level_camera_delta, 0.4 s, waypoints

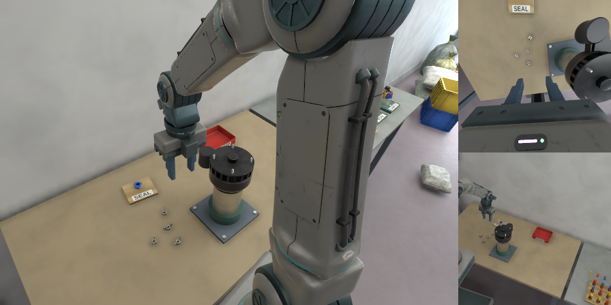R -71 478 477, 0 100 -1, 77 1 64, 44. Base. Camera 1529, 7 65 76, 100 -10 0

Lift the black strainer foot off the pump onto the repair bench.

R605482563500494500500 B500500500
